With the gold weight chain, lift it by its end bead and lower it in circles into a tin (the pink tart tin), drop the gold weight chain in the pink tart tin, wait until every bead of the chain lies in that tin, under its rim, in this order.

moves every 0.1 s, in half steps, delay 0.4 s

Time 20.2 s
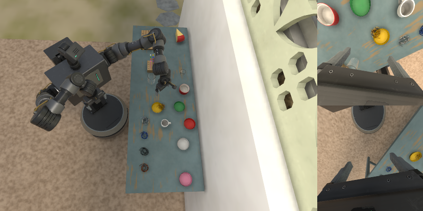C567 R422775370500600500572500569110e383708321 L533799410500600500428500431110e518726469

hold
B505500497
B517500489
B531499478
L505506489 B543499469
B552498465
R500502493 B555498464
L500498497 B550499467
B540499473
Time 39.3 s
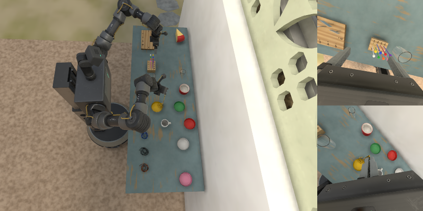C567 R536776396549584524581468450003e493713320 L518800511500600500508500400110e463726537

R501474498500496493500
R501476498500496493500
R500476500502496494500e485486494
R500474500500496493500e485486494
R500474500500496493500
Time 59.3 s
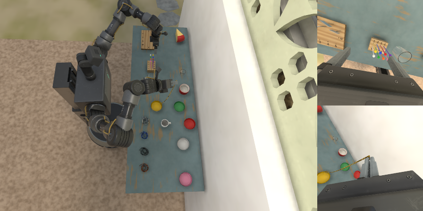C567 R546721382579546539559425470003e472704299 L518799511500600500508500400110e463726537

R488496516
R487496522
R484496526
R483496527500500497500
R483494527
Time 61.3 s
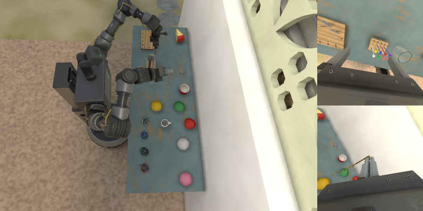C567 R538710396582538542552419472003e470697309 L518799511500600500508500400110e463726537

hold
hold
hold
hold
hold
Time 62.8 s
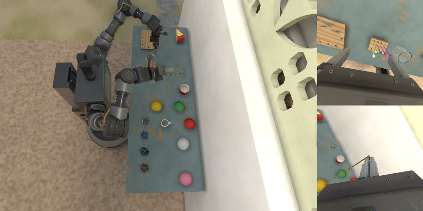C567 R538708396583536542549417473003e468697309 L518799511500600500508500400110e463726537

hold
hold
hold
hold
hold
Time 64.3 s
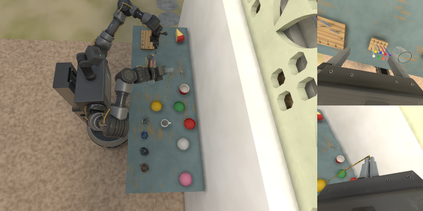C567 R538708396583536542549417473003e468697309 L518799511500600500508500400110e463726537

hold
hold
hold
hold
hold
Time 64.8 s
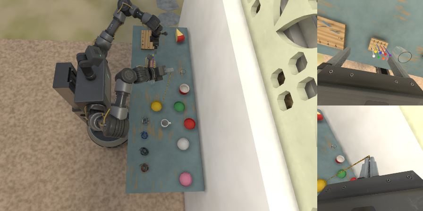C567 R538708396583536542549417473003e468697309 L518799511500600500508500400110e463726537

hold
hold
hold
hold
hold
hold
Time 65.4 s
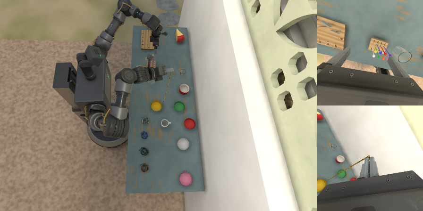C567 R538708396583536542549417473003e468697309 L518799511500600500508500400110e463726537

R500498500
R500488500500500497500
R498476499499498492500
R500460497499498487500
R501448491499498484500
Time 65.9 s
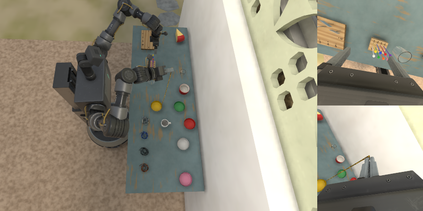C567 R538708396583536542549417473003e468697309 L518799511500600500508500400110e463726537

R504438483497500480500
R507436476498502479500
R510442465497504480500
R513452458497506483500
R516470447500510490500
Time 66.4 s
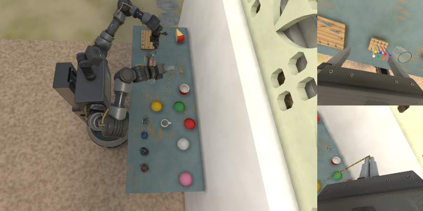C567 R539699395586529542542413474003e466696308 L518799511500600500508500400110e463726537

R517484438501512496500
R517494431500514497500
R521498422498516499500e483508468
R524500411500518500500
R524500404500518500500
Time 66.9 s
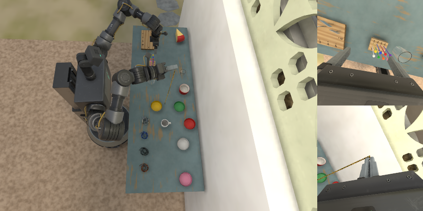C567 R541688386591518538529408475003e463696304 L518799511500600500508500400110e463726537

R527500397500520500500
R530500389500522500500
R531500384500522500500
R530498386500522500500e488516469
R529498388500524500500e487514474
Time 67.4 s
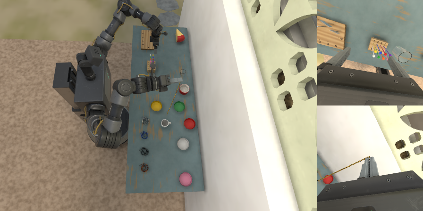C567 R546687365595517525524407471003e460699296 L518799511500600500508500400110e463726537

R529498388500524500500e492516477
R530500389500522500500e496518478
R531500387500522500500e498516479
R531500387500524500500e500516480
R530500386501524498500e502514484
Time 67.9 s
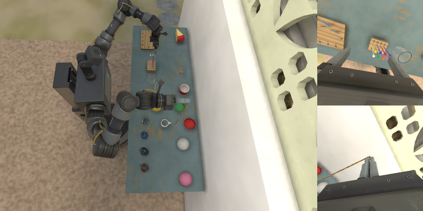C567 R555687333598518504518407467003e457705286 L518799511500600500508500400110e463726537

R531500387500524500500
R530500389498522499500
R530500389498522499500
R529500390501522498500
R527498397501522498500
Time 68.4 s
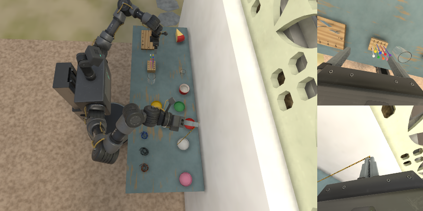C567 R562687303597518485511408463003e457709281 L518799511500600500508500400110e463726537

R525498403498520499500
R522500415498518499500
R520502423500516500500
R519510432500514500500
R517516441498512499500
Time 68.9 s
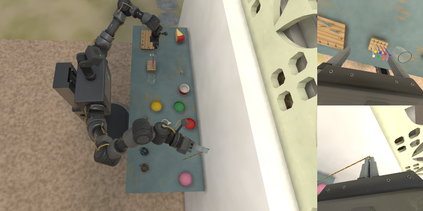C567 R570687275592518466504408462003e461711281 L518799511500600500508500400110e463726537

R514524449498510499500
R510528455501510498500
R508528464501508498500
R507528473500506500500
R504520483
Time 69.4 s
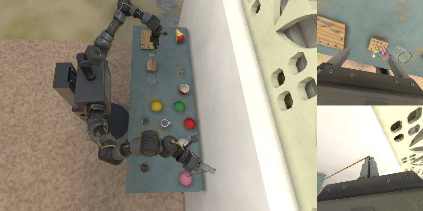C567 R574689258588518456500407462003e464713282 L518799511500600500508500400110e463726537

R502514494
hold
R498502499
hold
hold
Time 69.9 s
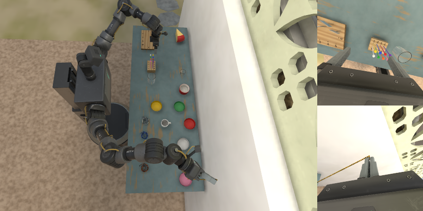C567 R576696249585518451497407462003e465717278 L518799511500600500508500400110e463726537

hold
hold
hold
hold
hold
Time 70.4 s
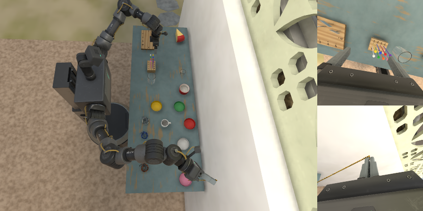C567 R576697249585518451497407462003e465717278 L518799511500600500508500400110e463726537

hold
hold
hold
hold
hold
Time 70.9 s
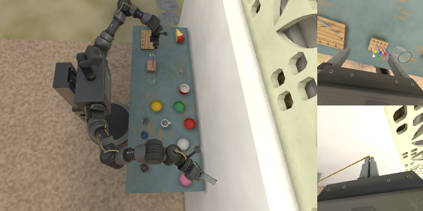C567 R576697249585518451497407462003e465717278 L518799511500600500508500400110e463726537

hold
hold
hold
hold
hold
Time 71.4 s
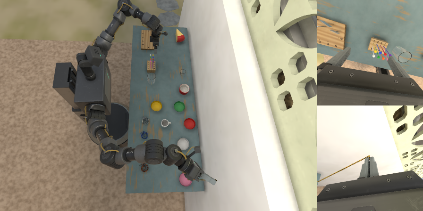C567 R576697249585518451497407462003e465717278 L518799511500600500508500400110e463726537

hold
hold
hold
hold
hold
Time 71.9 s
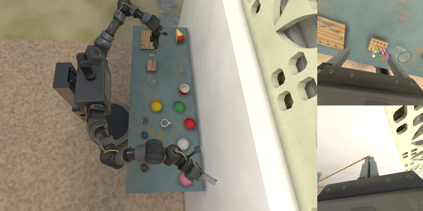C567 R576697249585518451497407462003e465717278 L518799511500600500508500400110e463726537

hold
hold
hold
hold
hold
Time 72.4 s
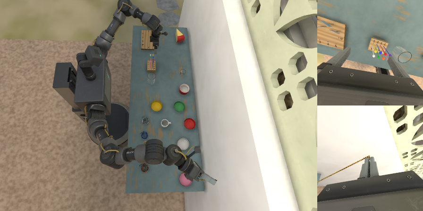C567 R576697249585518451497407462003e465717278 L518799511500600500508500400110e463726537

hold
hold
hold
hold
R500506500
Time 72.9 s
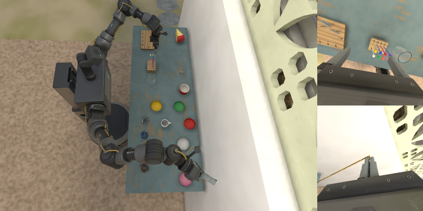C567 R576697249585518451497407462003e465717278 L518799511500600500508500400110e463726537

R502514501502502501500
R502530501502502504500
R502540504503500507500e497508493
R502548504504500508500e497510490
R500550507504500508500e498512489
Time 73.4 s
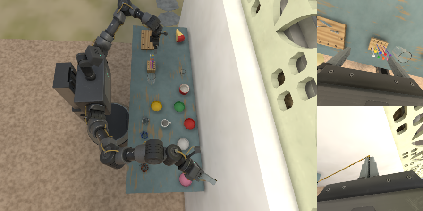C567 R576697249585518451497407462003e465718278 L518799511500600500508500400110e463726537

R496552509504500508500e496516485
R491552509504500508500e493516485
R487550505504500508500
R483550500506500509500
R485552494506500509500
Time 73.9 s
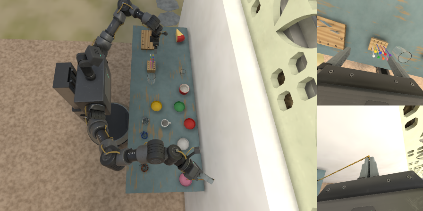C567 R577708250584523450502409460003e465720276 L518799511500600500508500400110e463726537

R487552488504500508500
R492552484504500508500
R498552482506500509500
R504552483506498509500
R510550485504500508500
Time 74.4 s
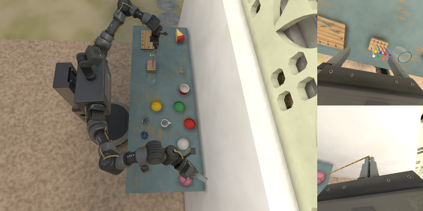C567 R574721251582531451508411456003e463725271 L518799511500600500508500400110e463726537

R514550490504500508500
R518550496504500508500
R519550504505500506500
R519552508504500508500
R514552515504500508500
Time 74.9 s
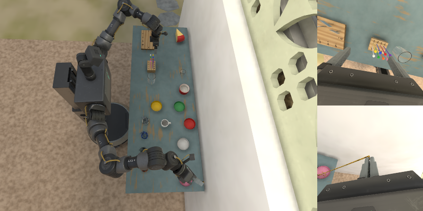C567 R574735246579539453515413452003e463730268 L518799511500600500508500400110e463726537

R509552519504500508500
R499550522504500508500
R494550523504500508500
R487550518504500508500e495508494
R482550512504500508500
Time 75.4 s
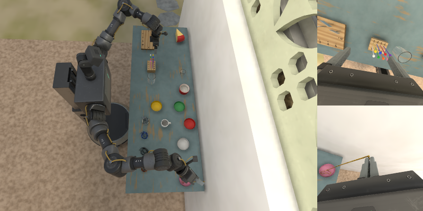C567 R579750248576547455521417448003e468734269 L518799511500600500508500400110e463726537

R477550505506500509500
R477552498506500509500
R480552490504498508500
R483552483504500508500
R491552479506500509500
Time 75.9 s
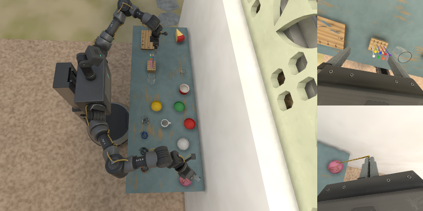C567 R576763252572554457526421445003e468737267 L518800511500600500508500400110e463726537

R499552477506500509500
R508550479505500506500
R516550482505500506500
R523550489504500508500
R526550499504500508500
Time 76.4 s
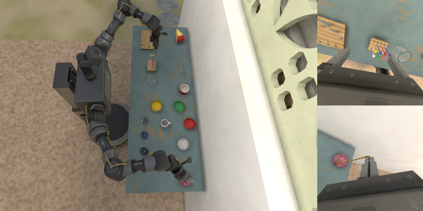C567 R572775249568561459532425442003e466742264 L518799511500600500508500400110e463726537

R525550510503500507500
R520550517504500508500
R511550525504500508500
R500550527504500508500
R490550527504500508500
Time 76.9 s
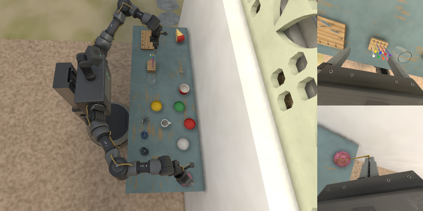C567 R577790246563568462537431438003e473746267 L518799511500600500508500400110e463726537

R481550523505500506500e496508495
R474552513505500506500
R469550502504498508500
R469552488506498509500
R473552479506500509500
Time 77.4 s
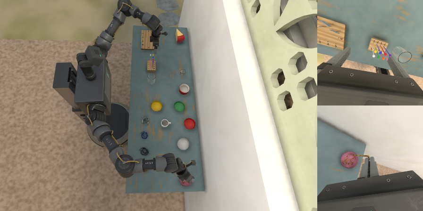C567 R578803252559573465542436436003e477749268 L518799511500600500508500400110e463726537

R487552471504500508500
R500550468504500508500e512530501
R515550472504500508500
R525552479504500508500
R530552492504500508500
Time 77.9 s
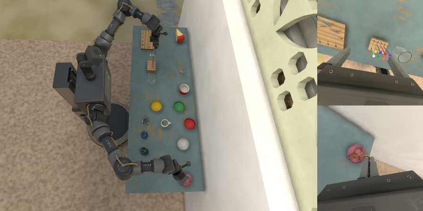C567 R572815251554578468546441434003e474753265 L518799511500600500508500400110e463726537

R531550508504500508500
R525548520503500507500
R513550526503500507500
R497550528504500508500
R488548523505500506500
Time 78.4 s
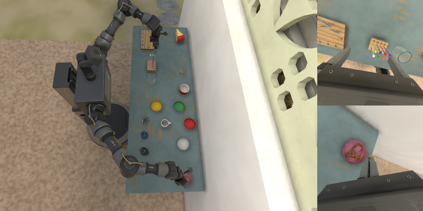C567 R575829245548583472550448431003e482760270 L518799511500600500508500400110e463726537

R482540514505500506500
R483532507504500505500
R486522502502500504500
R492514501
R496506499
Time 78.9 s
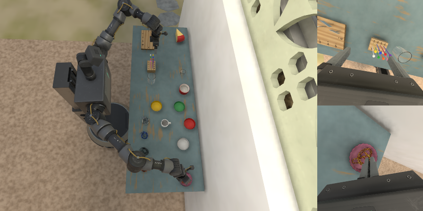C567 R577843251542587475554454429003e489766275 L518799511500600500508500400110e463726537

hold
hold
hold
R500500500500500500517
hold
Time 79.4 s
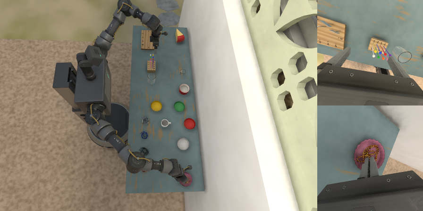C567 R575847251540588476555456429003e488768275 L518799511500600500508500400110e463726537

hold
hold
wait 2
R499490502
R495478504
R491454506500500500508
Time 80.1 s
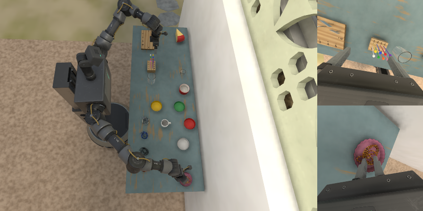C567 R575847251540589476555456429020e489768275 L518799511500600500508500400110e463726537

R484428508
R480408510500500500524
R476398513
R479406509500500500513
R484428508
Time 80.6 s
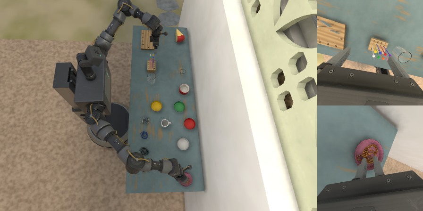C567 R574843252540589476555456429020e487765274 L518800511500600500508500400110e463726537

R491458506
hold
R500498500
hold
hold
